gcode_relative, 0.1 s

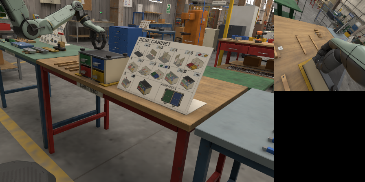R 618 190 1027, 5 -3 -100, 82 -57 6, 16, tips 14 37 147, 30 72 150, 7 73 150, -14 51 67. Base. Camera 241 -1134 1233, 43 84 -34, 90 -43 6

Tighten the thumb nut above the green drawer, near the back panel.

G91 G1 X-0.4 Y-0.5 Z1.0 A0.0 B0.0 C0.0 S1.5
M100 (thumb) -6.3 -16.2 9.1
M100 (index) 1.7 10.0 4.8
M100 (middle) 0.3 8.7 4.4
